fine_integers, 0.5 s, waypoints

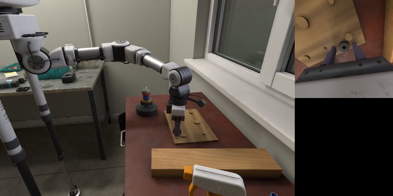R 798 -225 29, 0 -1 -100, -29 -96 1, 51. Base. Camera 616 -787 450, 10 90 -43, 99 -13 -3
79845,-22526,2878,31004,-4630,-27,5104,0,0,0

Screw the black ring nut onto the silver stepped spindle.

79834,-22553,2300,30983,-4766,-38,1104,-3,-1,0
